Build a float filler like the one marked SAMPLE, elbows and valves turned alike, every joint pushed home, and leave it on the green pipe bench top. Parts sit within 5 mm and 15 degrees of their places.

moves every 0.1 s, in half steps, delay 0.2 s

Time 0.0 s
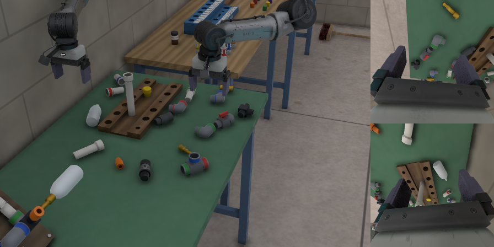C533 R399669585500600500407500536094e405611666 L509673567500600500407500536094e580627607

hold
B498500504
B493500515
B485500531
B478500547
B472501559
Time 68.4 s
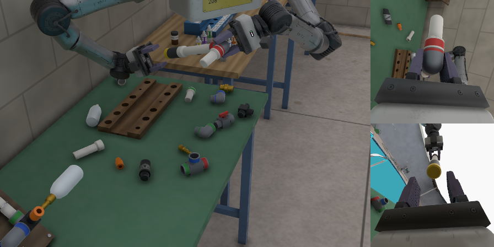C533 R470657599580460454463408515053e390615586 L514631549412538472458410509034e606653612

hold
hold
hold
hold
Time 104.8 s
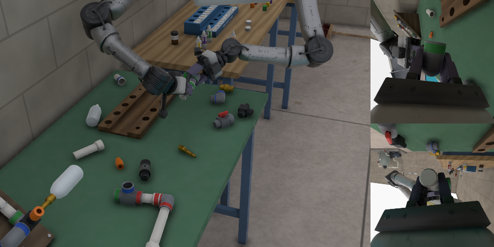C533 R491692606551555566415522547025e415637630 L495689620421534449532594513034e613679649

R506496514 L495502488
R507496513 L492504485
R510494520501498498500 L492506479
R515494526 L491508474
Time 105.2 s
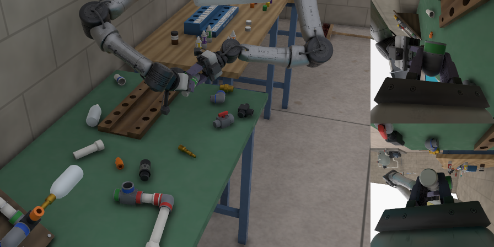C533 R493691609551556566415522547025e414636631 L495689620421534449532594513034e613679649

R518494529 L489510469
R518496529 L489510467
hold
hold
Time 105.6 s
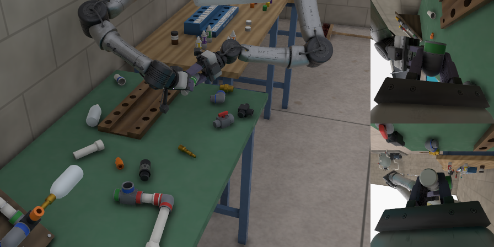C533 R492690609551558564415522547025e413636632 L494689620420533450531594512034e612679649

hold
R516500522 L495510477
R512502514 L498506485
R507506504 L502504494
R501506496 L504500501
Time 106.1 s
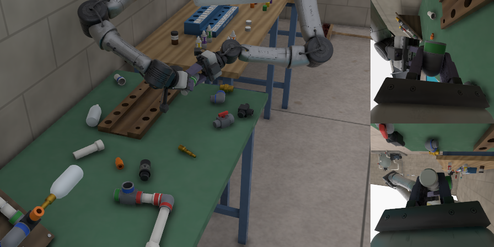C533 R492690609551558564415522547025e413636632 L494689620420533450531594512034e613679649

R497504495 L503500503
hold
hold
R497502497500502500520
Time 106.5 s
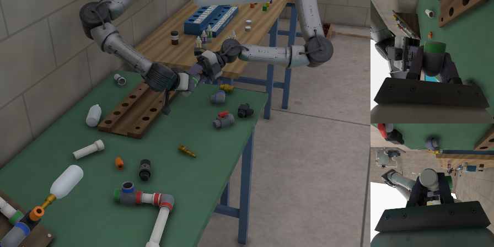C533 R493691609551555566414523546025e414637631 L495689620421535449533593514034e613679649

L503496503
hold
hold
hold
hold
